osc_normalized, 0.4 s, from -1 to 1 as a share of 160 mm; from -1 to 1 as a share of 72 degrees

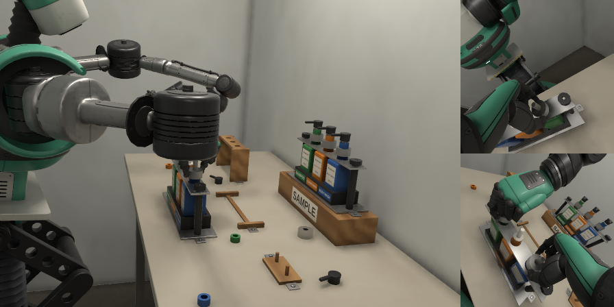R 414 -83 949, -3 12 -99, 95 30 1, 20, tips 16 23 124, 15 71 125, 6 45 62, -10 43 56, -22 42 51. L 450 64 949, 2 12 -99, 98 -19 0, 20, tips 15 -23 124, 15 -71 125, 7 -45 63, -10 -43 56, -22 -42 50. Base. Camera -45 -1045 1293, 48 83 -27, 87 -49 6

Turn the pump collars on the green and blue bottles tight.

[0.001, 0.000, -0.003, 0.000, 0.003, 0.129, 0.46, 0.000, -0.043, 0.003, 0.000, 0.041, 0.004, 0.000, 0.000, 0.000, 0.000, 0.000, 0.000, 0.000, 0.000, 0.000, 0.000, 0.001, -0.002, 0.000, 0.000, 0.129, 0.48, -0.001, 0.043, 0.004, -0.002, -0.044, 0.004, 0.000, 0.000, 0.000, 0.000, 0.000, 0.000, 0.000, 0.000, 0.000, 0.000, 0.000, 0.000]
